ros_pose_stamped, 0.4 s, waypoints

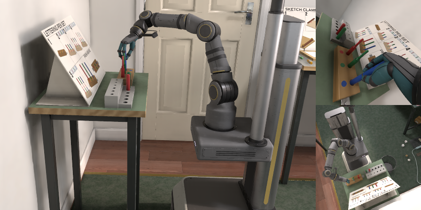R 490 -143 90, 16 17 -97, 67 70 23, 7, tips 11 30 104, 18 48 104, 3 50 106. Base. Camera 371 1404 472, -2 -93 -37, -100 1 4
pose: {position: {x: 0.4898, y: -0.1426, z: 0.0896}, orientation: {x: 0.371, y: 0.921, z: 0.107, w: 0.044}}
gripper: {position: 0.0065}
thumb: {thumb_x: 0.0106, thumb_y: 0.0299, thumb_z: 0.1036}
index: {index_x: 0.0184, index_y: 0.0480, index_z: 0.1045}
middle: {middle_x: 0.0035, middle_y: 0.0499, middle_z: 0.1055}
base: {forward: 0.0000, left: 0.0000, turn_left: 0.000}

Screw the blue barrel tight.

pose: {position: {x: 0.4900, y: -0.1429, z: 0.0743}, orientation: {x: 0.445, y: 0.887, z: 0.109, w: 0.057}}
gripper: {position: 0.0000}
thumb: {thumb_x: 0.0131, thumb_y: 0.0461, thumb_z: 0.0975}
index: {index_x: 0.0173, index_y: 0.0400, index_z: 0.1015}
middle: {middle_x: 0.0039, middle_y: 0.0431, middle_z: 0.1023}
